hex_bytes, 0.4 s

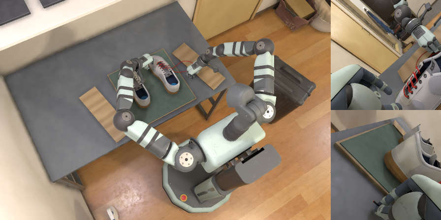R 246 1478 757, -1 100 -2, -91 -2 -42, 0, tips 12 36 105, 14 44 106, 5 38 54, -8 36 48. L 5 1333 744, 22 96 20, -64 29 -71, 9, tips 13 -24 104, 13 -55 105, 5 -37 63, -8 -34 56. Base. Camera 2260, 6 94 35, 100 -6 0

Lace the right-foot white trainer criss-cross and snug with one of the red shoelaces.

81A80A82C8247DA7D6FFF800800800800800800800800800800800800800800800800800800E23800800800800800800800800800800800800800800800
